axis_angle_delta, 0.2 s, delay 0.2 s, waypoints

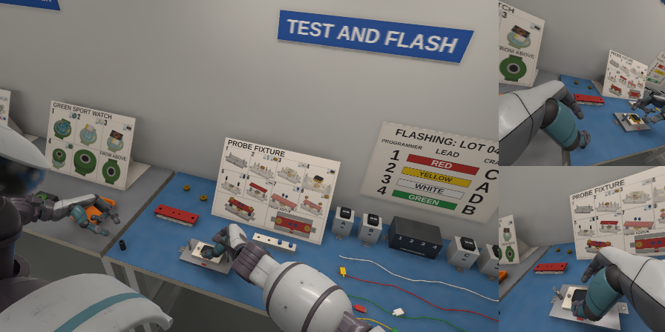R 566 -13 67, -13 70 -70, 99 15 -3, 29, tips 22 24 153, 22 92 155, 8 54 92. L 448 306 92, 15 -78 -61, -98 -19 0, 16, tips 21 -32 154, 23 -84 155, 9 -54 93. Camera 50 -398 858, 72 37 -59, 49 -87 4

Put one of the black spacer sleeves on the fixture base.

right position: 1.0 -5.0 6.0; rotation: 0.33 -0.18 -0.93 8.5; gripper: 2.9; thumb: 0.0 0.1 0.0; index: 0.0 0.0 0.0; middle: 0.0 0.0 0.0
left position: -1.3 2.1 -0.7; gripper: 1.6; thumb: 0.0 0.0 0.0; index: 0.0 0.0 0.0; middle: 0.0 0.1 -0.1
